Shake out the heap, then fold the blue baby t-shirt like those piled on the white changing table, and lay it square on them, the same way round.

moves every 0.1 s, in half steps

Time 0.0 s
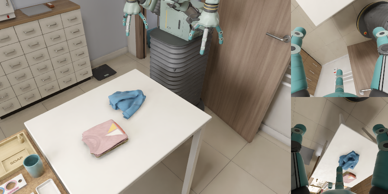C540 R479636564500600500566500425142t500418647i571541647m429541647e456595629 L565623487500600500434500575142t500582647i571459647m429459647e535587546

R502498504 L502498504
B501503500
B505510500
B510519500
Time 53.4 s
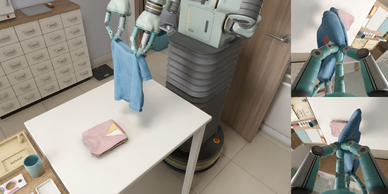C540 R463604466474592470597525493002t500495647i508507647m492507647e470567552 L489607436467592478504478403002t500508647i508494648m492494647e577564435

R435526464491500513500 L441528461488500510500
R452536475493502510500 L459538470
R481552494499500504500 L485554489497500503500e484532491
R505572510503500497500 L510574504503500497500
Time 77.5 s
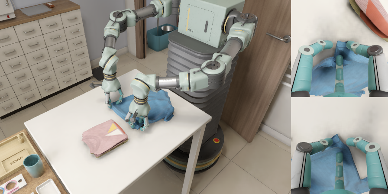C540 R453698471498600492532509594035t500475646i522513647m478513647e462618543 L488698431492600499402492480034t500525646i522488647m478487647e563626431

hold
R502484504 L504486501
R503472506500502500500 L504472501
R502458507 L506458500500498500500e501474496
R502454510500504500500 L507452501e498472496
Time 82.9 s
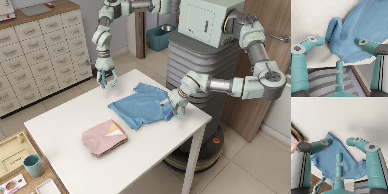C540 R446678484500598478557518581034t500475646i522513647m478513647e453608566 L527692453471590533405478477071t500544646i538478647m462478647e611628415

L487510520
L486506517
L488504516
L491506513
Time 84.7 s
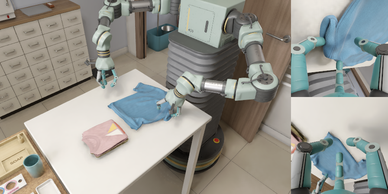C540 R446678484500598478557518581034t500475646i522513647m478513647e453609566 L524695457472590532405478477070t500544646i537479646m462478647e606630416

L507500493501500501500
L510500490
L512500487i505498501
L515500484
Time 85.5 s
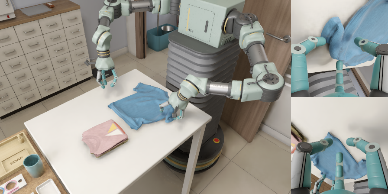C540 R446678484500598478557518580034t500475646i522513647m478513647e453609566 L527695452471590533405478476070t500544646i536480646m462478647e611630416

L518500475i507496501
L518500475
L516500477i508495501
L516500480
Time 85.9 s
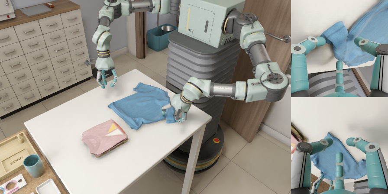C540 R446678484500598478557518580034t500475646i522513647m478513647e453609566 L529695448471590533405478476070t500544646i537479646m462478647e614629415

L514500483
L512500487
L511500488i508495501
L510502490
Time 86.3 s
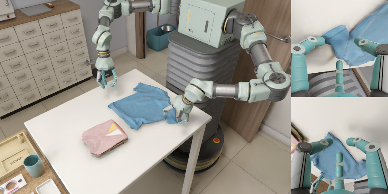C540 R446678484500598478557518580034t500475646i522513647m478513647e453609566 L531695446471590533405478477071t500544646i537478646m462478647e616629415

hold
Li508496501
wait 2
R507496507501500499500t500501500i497498499m503498499 L504500498499500499500t500492500i495503501m507504500
R515496514t500507497i489494495m510494495 L504496498t500488500i491506500m511506500
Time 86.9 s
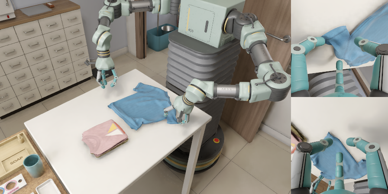C540 R446678484501598478557518581034t500475646i521512647m479512647e453609566 L531695445471590533405478477068t500542647i536479647m463479647e617629415

R520496519t500502500i497498499m503498499 L504494498497500497500t500488500i490506500m511506500
R522498523501502499500t500507497i491494496m509495496 L503490500t500488500i489506500m511507500
R525498526503502500500t500499502i504502503m497502503 L503488500497498497500t500488500i489506500m511507500
R528498529504502498500t500502500i497498500m502499500 L503486500496498496500t500492500m507504500
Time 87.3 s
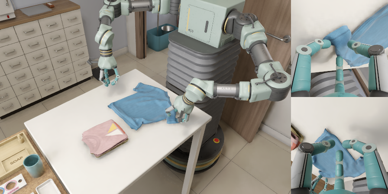C540 R450677487501598479557517580018t500481645i514508644m486508644e453608569 L532695444473591532405479477038t500526647i524486647m477487647e617628415

R532498530504502498500t500497502i505503503m495503503 L503486500496498496500t500493497i491506496m510505496
R535498533504502498500 L504486498494498495500t500497500i497502500m503502500
R538498536504502498500 L504486498494498495500t500495498i493504497m507504497
R541496538506502497500 L504488498494496492500t500489496i486508493m514509493
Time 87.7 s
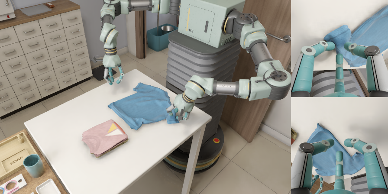C540 R455678492502598481558514580026t500478646i518510647m482511647e452607572 L532693444475592529405481476022t500519646i517490645m484491646e616626415

R545496542507502498500i501501500 L506490497493496490500t500499500i498501500m502501500
R550498546508502497500 L506492497491496489500t500496499i495503498m506503498e479482496
R555500549508504497500 L505494494491494489500t500507504i508495505m491495505e476480497
R561502552508504497500 L505494494490494488500
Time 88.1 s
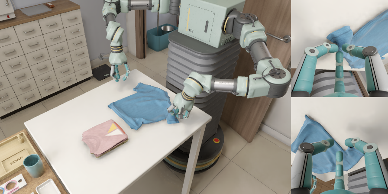C540 R463678498503599485560510580028t500478647i519511647m481511647e452606576 L533692443479595524404486474009t500515644i511494643m490494644e613623414

R567506552508504497500 L507496493488492486500t500505502
R567508552510504498500 L508496494487492485500
R565512550511504497500 L508496494487492485500
R564514546510504498500 L505496494485492486500m499499500
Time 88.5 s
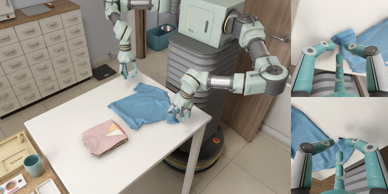C540 R474679506504599490562505578028t500478647i519511647m481511647e452607578 L534692441486598516405491471023t500520646i517490647m483491647e610620414

R558516541508504497500 L505496494487492488500
R552516535507504498500 L504496496487492488500
R545520528506504500500 L504498498488494489500
R539526523504504501500 L504502498490494490500
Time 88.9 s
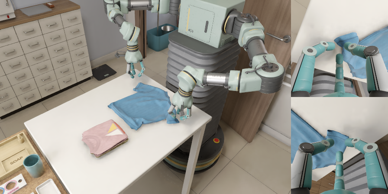C540 R483682512505600495564501577028t500478647i519511647m481511647e452609578 L535691440492599508406495467023t500520646i517490647m483490647e605618414

R535534519 L503506500491494492500
R529540516501502501500 L503510500493494493500
R523540511501502501500 L501512501496496493500
R517540508 L501514501497498494500
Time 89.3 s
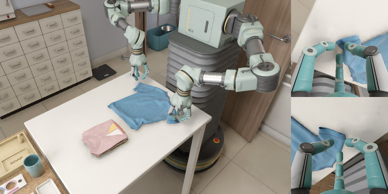C540 R488689515504600496565501576028t500478647i519511647m481511647e452613576 L536693439496600504407498464023t500520646i517490647m483490647e602617414

R511534505e502518489 L501514501497498497500
R509532505 L501512501
R506526503 L501512501
R504524501 L501510501
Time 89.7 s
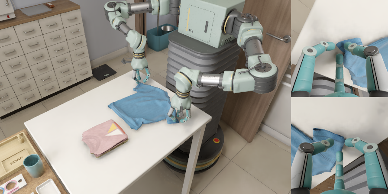C540 R489694515504600496565500576028t500478647i519511647m481511647e452616575 L536696439498600503407499463023t500520646i517490647m483490647e601619415

R503516500
R501508501 L501502501
hold
hold
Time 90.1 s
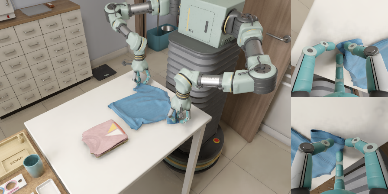C540 R490697515504600496565500576028t500478647i519511647m481511647e452618574 L536697439497600503407499463023t500520646i517490647m483490647e601619415

hold
R501500501 L500500503
R500504500 L499504504
R500510500 L497508503
R499512501 L496512504
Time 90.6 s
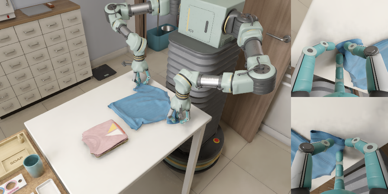C540 R490698515504600496565500576028t500478647i519511647m481511647e452618574 L535698439497600503407499463023t500520646i517490647m483490647e601620415

R500512503 L497512503
R501510501 L497510503
R501506501
L500500503
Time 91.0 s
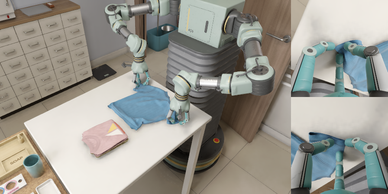C540 R489700515504600496565501576027t500478646i519511647m481511647e452620574 L535700439497600502407499463023t500520646i517490647m483490647e600621415

R501500501
Li501500500
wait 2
Rt500504500i496497500m505497500 Lt500496500i496502500m505503500
hold
Rt500505500i495497500 Lt500496500
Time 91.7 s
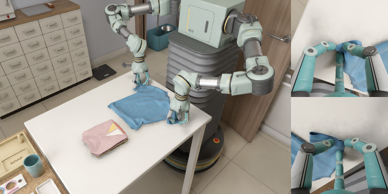C540 R489700515503600496565501576024t500480646i517510647m483510647e452620574 L535700440497600502407498463020t500518646i516491646m484491647e600621415

Rt500504500i495497500m505497500 Lt500496500i496503500m505503499
Rt500504500i495498500m505497500 Lt500496500i496503500m505503499
Rt500504500i495497500m505497500 Lt500496500m504503500
Rt500504501i495497500m505497500 Lt500496500i496502500m504502500
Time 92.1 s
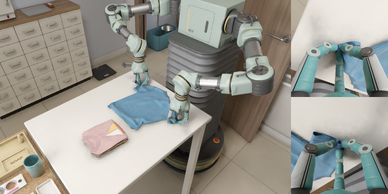C540 R489700515504600496565501576010t500486646i511507647m489506647e452620574 L535700440497600502407498463008t500512646i511494647m490494646e600621415

Rt500504501i495497500m505497500 Lt500496500i496502500m504502500
Rt500505500i495497499m505497499 Lt500496500i495502500m505503500
Rt500506499i494496499m506497499 Lt500495500i495503499m506503499
Rt500505499i493496499m507496499 Lt500494500i494503499m507504499
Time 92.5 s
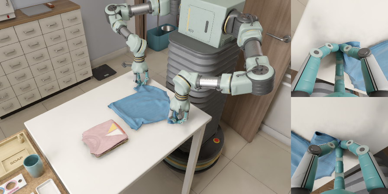C540 R489699515503600496565501576004t500489648i509505648m492504648e452620574 L535699440497600502407498463004t500510648i509495648m492495648e600621415

Rt500503499i496498498m503498498 Lt500499499i493504499m503502498
Rt500513493i483491489m516491489 Lt500497498i496502498m504503497
Rt500523487i472484479m527485479 Lt500486493i485509490m517510489
Rt500529481i466480469m534481470 Lt500477487i475515480m528516479
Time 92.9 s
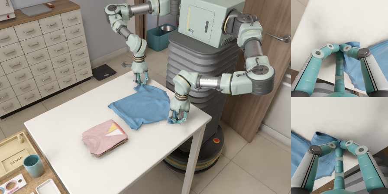C540 R489699515504600496565501576002t500491647i508505648m493504648e452620574 L535699440497600502407498463002t500509648i507495648m492495648e600621415

Ri466480470 Lt500471481i468519470m535520469
Li468520471
Rm533481471 Lm534521470
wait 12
R502496504 L501494501
R500488503 L500488503
R499480504 L500480503501500501500
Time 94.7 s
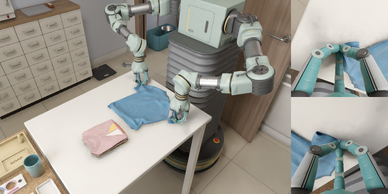C540 R489699515504600496565501576001t500491647i508505648m493504648e452619574 L535699440498600503407499463001t500508647i507495648m493495648e600621415

R497474503500498500500 L502474504
R496468502 L502468504
R493462502499496501500 L503464506501500501500
R490458502499496501500 L503458506503500503500
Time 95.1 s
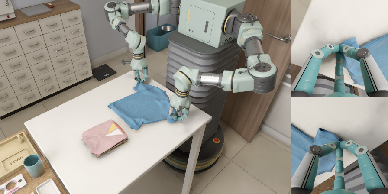C540 R488694515503600496564501577001t500491647i508505648m493504648e452616575 L535694440497600504407498464001t500508647i507495648m493495648e601618415

R487456502500496500500 L502454507503498503500
R484452502499494499500 L503452511504496501500
R482452502499494499500 L502452516504496501500
R476452502497494497500 L503454520504494501500
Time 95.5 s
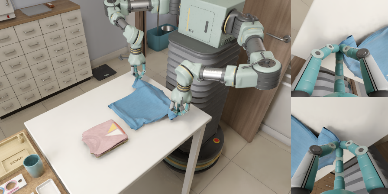C540 R486686515504600495562501579001t500491647i508505648m493504648e452611578 L535687442495600506408498462001t500508647i507495648m493495648e602614414

R473454502497494497500 L502454521503494503500
R473458502497494497500 L504458523503492503500
R473464502497494497500 L504462523501492501500
R477468501 L504468523503492500500
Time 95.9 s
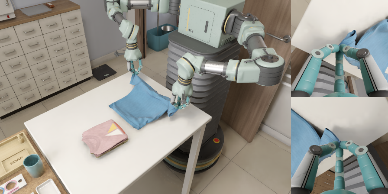C540 R481680515506600494559502581001t500491647i508505648m493504648e451607582 L535680445494600507409497458001t500508647i507495648m493495648e603610414

R480472501497496497500 L503472520503492500500
R482476502 L503478517
R484482502497496500500 L503482514501494501500
R490488502
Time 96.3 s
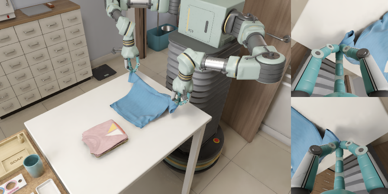C540 R478677515507599493557502582001t500491647i508505648m493504648e451605585 L535677448493599508411498454001t500508647i507495648m493495648e603608414

hold
hold
L501496501
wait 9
R506498505 L506498508
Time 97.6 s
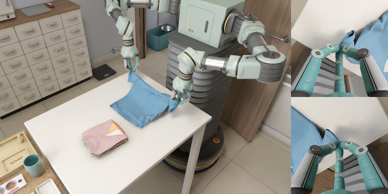C540 R477676515507600492557502582001t500491647i508505648m493504648e451605585 L535676448493599508411498454001t500508647i507495648m493495648e603607414

R510498510 L510498512
R513498512 L515500516
R515500514 L516500515
R513500512 L515502514
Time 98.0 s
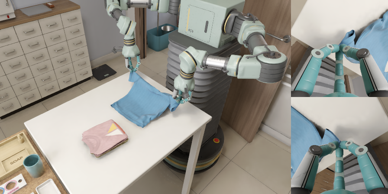C540 R479676517506600492557503582001t500491647i508505648m493504648e451605586 L538677450493599508411497454001t500508647i507495648m493495648e603607414

R510504510 L510504510
R507510507 L507510507
R506518505 L504516507499500499500
R504526504501500501500 L503526506
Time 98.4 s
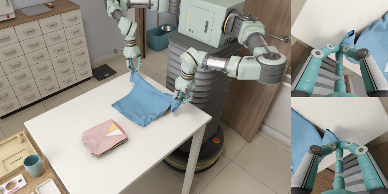C540 R480679518507600493557502582001t500491647i508505648m493504648e451606587 L539679451493599508411498454001t500508647i507495648m493495648e604608414

R504534504 L503534506497500497500
R503542503503500503500 L503542506497500497500
R504548504503500503500e499520480 L503548506497500497500
R503548503503500503500e501522479 L502548504497500497500e489524500
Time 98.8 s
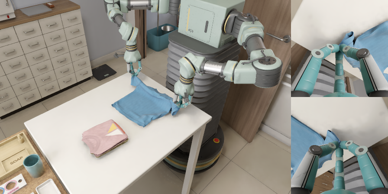C540 R480685518505600494557502582001t500491647i508505648m493504648e451610585 L539685452495600506411498454001t500508647i507495648m493495648e602612414

R506548503503500503500 L503548503496500499500e486530503
R506546503503500503500 L504544504496500499500
R507542504 L504542507
R506536505 L504536507499500499500
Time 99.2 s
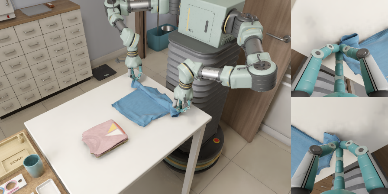C540 R481693518504600496557501582001t500491647i508505648m493504648e451613582 L539693452496600504411498454001t500508647i507495648m493495648e600617415

R506528505 L504528507
R509520508500500503500 L509520508
R512512511 L512514511
R515508514 L515508514
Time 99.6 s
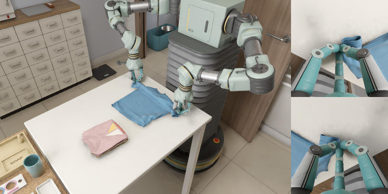C540 R482697520503600496557502582001t500491647i508505648m493504648e451616582 L540698453496600504411499454001t500508647i507495648m493495648e600620415

R516504515500500500500 L516504515
R518504516 L518502516
R516502515 L516502515
R512500511 L512500511
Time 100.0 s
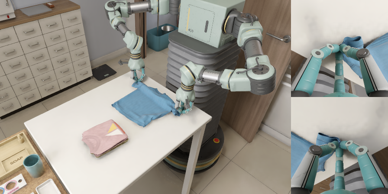C540 R485698522503600496557501582001t500491647i508505648m493504648e451617583 L543699456496600504411499454001t500508647i507495648m493495648e601621415

hold
hold
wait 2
R500494503t500527482i467480471
R500492503t500519488i475485480m524486481 L501498501
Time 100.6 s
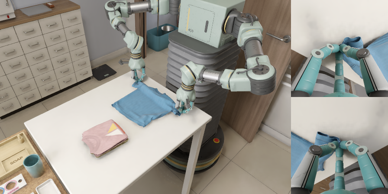C540 R485698522503600496557501582001t500491647i508505648m493504648e451617583 L543699456496600504411499454001t500508647i507495648m493495648e601621415

Rt500502496i494496493m505497494
Rt500491499i508504498m492505498
Rt500489500i510506499m489507499
Rt500488501i511506500m488507501
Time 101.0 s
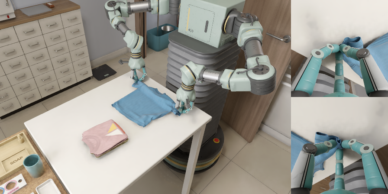C540 R485698522503600496557501582018t500482646i514508646m486508646e451617583 L543699456496600504411499454001t500508647i507495648m493495648e601621415

Rt500495501i506503501m494504502
Rt500499500i502501501m498501501
Rt500502500i499500500m501500500
Rt500505498i494497498m506497497
Rt500507497i492495496m509495496
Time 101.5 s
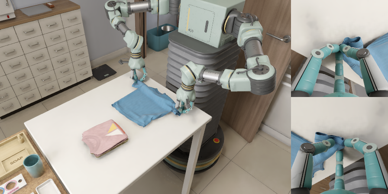C540 R485698522503600496557501582023t500481646i517510646m483510646e451617583 L543699456496600504411499454001t500508647i507495648m493495648e601621415

Rt500505498i494497497m506496497
Rt500497502i503502502m496502502
Rt500495502
hold
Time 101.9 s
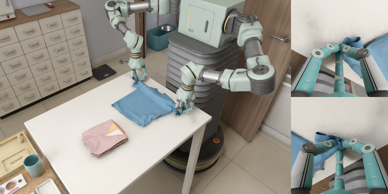C540 R485698522503600496557501582019t500482646i515509646m485509646e451617583 L543699456496600504411499454001t500508647i507495648m493495648e601621415

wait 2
Ri501500500
R500492503
R500480506500498500500
R500468506500496500500
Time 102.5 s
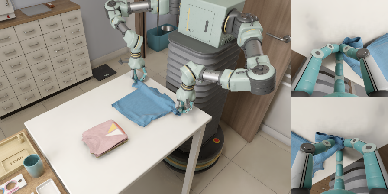C540 R485697523503600496557501582024t500480646i517510647m483510647e451616584 L543699456496600504411499454001t500508647i507495648m493495648e601621415

R500462506500494500500
R502460504500492500500
R502462504500490500500
R504466501500488500500
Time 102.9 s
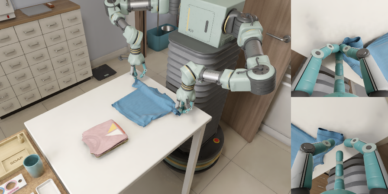C540 R485691523504600496553501585024t500480646i517510647m483510647e451613585 L543699456496600504411499454001t500508647i507495648m493495648e601621415

R508470500500486500500
R518474492501482501500
R529476483503476500500
R540480472506470500500
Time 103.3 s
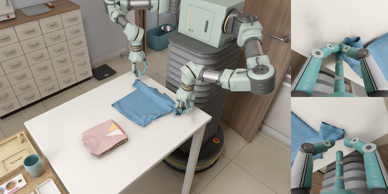C540 R487687522504600497545501589024t500480646i517510647m483510647e451609582 L543699456496600504411499454001t500508647i507495648m493495648e601621415

R551482463507466498500
R559484454508462497500
R565486451508460497500
R566490450506458497500
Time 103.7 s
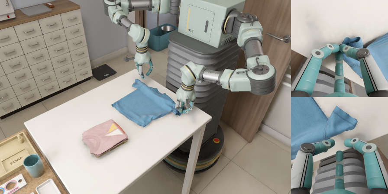C540 R494685516505600502528497596024t500480646i517510647m483510647e453607568 L543699456496600504411499454001t500508647i507495648m493495648e601621415

R566496450504456498500e531488400
R565504451501456496500
R563512450501454496500
R558518453500458494500
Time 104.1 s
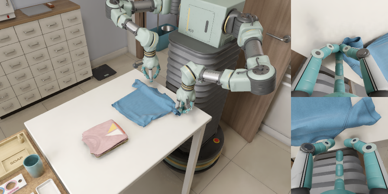C540 R506685506506600506500494600024t500480646i517510647m483510647e457606553 L543699456496600504411499454001t500508647i507495648m493495648e601621415

R552522459500462494500
R543524466500472494500
R533526473498482496500
R522528479
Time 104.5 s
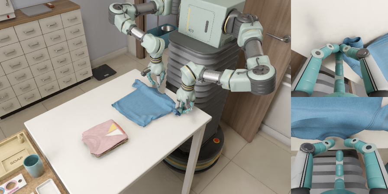C540 R513689499508599507482494598024t500480646i517510647m483510647e462609543 L543699456496600504411499454001t500508647i507495648m493495648e601621415

R515534487499496499500
R510536490
R507536493
R506534497
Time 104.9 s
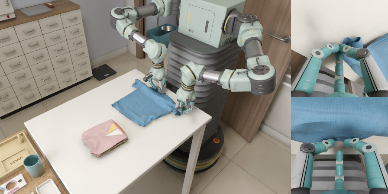C540 R515694497508599507480494598024t500480646i517510647m483510647e464613539 L543699456496600504411499454001t500508647i507495648m493495648e601621415

R503532500
R500524503
R500514503
hold
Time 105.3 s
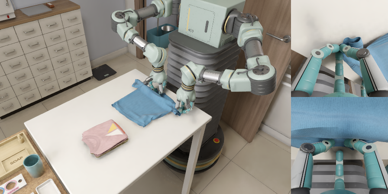C540 R516700497508599507480495598024t500480646i517510647m483510647e464617539 L543699456496600504411499454001t500508647i507495648m493495648e601621415

hold
R504500504
R506500505
R512500508t500499501
R514500508
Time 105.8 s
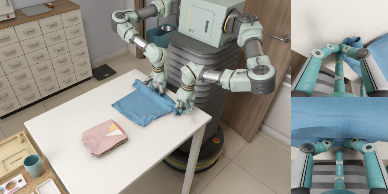C540 R516700497508599507480495598023t500481646i517509647m483510647e465617539 L543699456496600504411499454001t500508647i507495648m493495648e601621415

R519500509i500501500
R520500511
R523500513
R526500513t500498501i501501500
